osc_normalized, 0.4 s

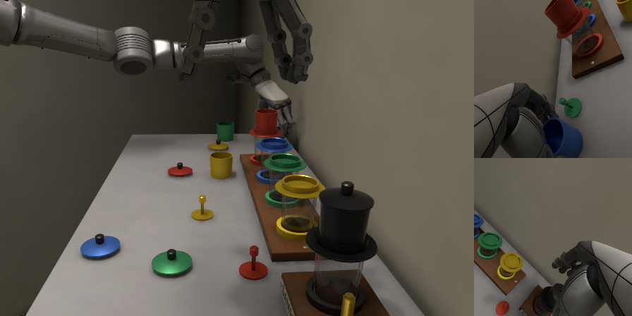R 685 -119 296, 0 0 -100, 94 34 0, 104, tips 9 -10 133, 25 112 135, 7 113 135, -11 113 131. L 767 570 46, 16 13 -98, -64 77 0, 52, tips 13 -16 134, 26 -84 135, 7 -85 135, -11 -44 71. Camera 704 -569 344, -4 95 -32, 100 5 2

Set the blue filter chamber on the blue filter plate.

[0.000, 0.000, 0.000, 0.000, 0.000, 0.000, -1.00, 0.000, 0.000, 0.000, 0.000, 0.000, 0.000, 0.000, 0.000, 0.000, 0.000, 0.000, 0.000, 0.004, -0.001, -0.015, 0.000, 0.000, 0.000, 0.34, -0.003, -0.023, -0.003, -0.002, 0.011, 0.001, 0.000, 0.014, -0.002, 0.000, 0.000, 0.000]
